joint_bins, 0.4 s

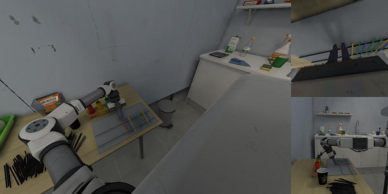R joints -20 93 96 87 66 98 123, 671 -211 29, -42 7 -90, -17 -99 1, 13. Torso joints 519. Base. Camera 234 -56 570, 58 -50 -64, -66 -75 0

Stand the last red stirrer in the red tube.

128 126 130 129 130 126 128 0 128 128 128 128
